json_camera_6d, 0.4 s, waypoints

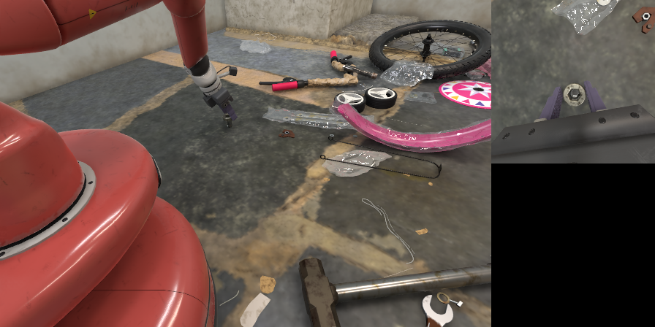R -57 -179 969, 40 54 74, 56 49 -66, 42. Camera 523, -8 -77 -63
{"arm": {"position": [-0.057, -0.179, 0.969], "rotation": [0.723, -0.681, 0.110, 0.563, 0.491, -0.665], "gripper": 0.042}}

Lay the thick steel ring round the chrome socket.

{"arm": {"position": [-0.057, -0.177, 0.970], "rotation": [0.724, -0.681, 0.110, 0.563, 0.491, -0.664], "gripper": 0.031}}
